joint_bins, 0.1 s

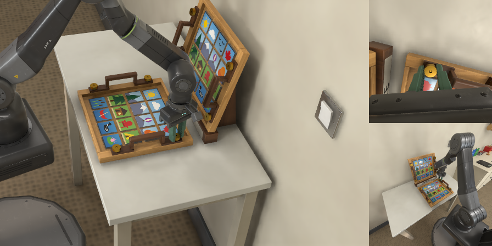R joints 24 47 83 0 50 57, 512 -273 870, 0 0 -100, -99 -15 0, 23. Torso joints 455. Base. Camera -175 -1270 2019, 43 60 -67, 85 -52 8

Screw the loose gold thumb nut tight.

128 128 128 128 128 171 31 128 128 128 128
